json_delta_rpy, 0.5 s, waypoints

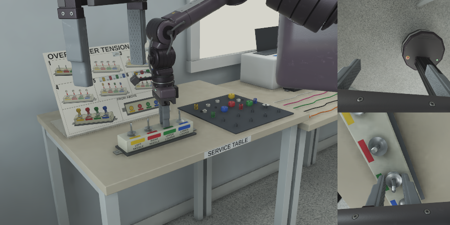R 499 -156 910, 0 0 -100, 67 -74 0, 26. L 286 394 1220, 0 0 -100, 0 -100 0, 110. Base. Camera 37 742 1308, 42 -84 -34, -90 -43 -3

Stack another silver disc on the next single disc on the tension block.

{"right": {"position": {"x": 0.0, "y": -0.2, "z": -0.2}, "rotation": {"roll": -0.1, "pitch": -0.4, "yaw": -0.2}, "grip": 0.39}, "left": {"position": {"x": -0.1, "y": -0.1, "z": 0.1}}, "base": {"forward": 0.0, "left": 0.1, "turn_left": 0.0}}
